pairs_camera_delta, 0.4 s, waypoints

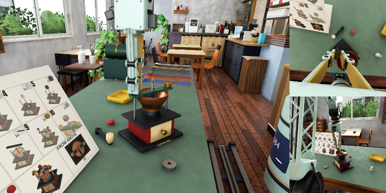R -31 -36 618, -2 94 34, 24 -32 92, 25. Camera 380, 2 -94 -34

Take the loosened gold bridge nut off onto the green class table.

position x=+0 y=+0 z=-1 rotation rx=+0.7 ry=-30.6 rz=-10.9 grip=-25
